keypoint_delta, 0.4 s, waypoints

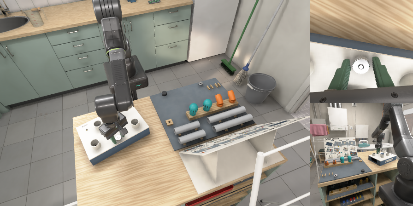R -203 721 442, 0 100 0, -67 0 -74, 37. Base. Camera 800, -4 74 67, 100 5 0

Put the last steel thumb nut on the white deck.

R516456515499500500500500498 B501500500
